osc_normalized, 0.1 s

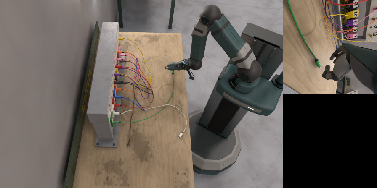R -2 -431 49, -49 -30 -82, 52 -85 0, 13, tips 18 27 106, 17 67 108, 6 44 74. Base. Camera 987 -36 1340, -45 -30 -84, -55 83 0

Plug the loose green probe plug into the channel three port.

[-0.004, 0.000, -0.063, 0.004, -0.007, -0.006, 0.72, 0.000, 0.000, 0.000, 0.000, 0.000, 0.000, 0.000, 0.000, 0.000, 0.000, 0.000, 0.000]
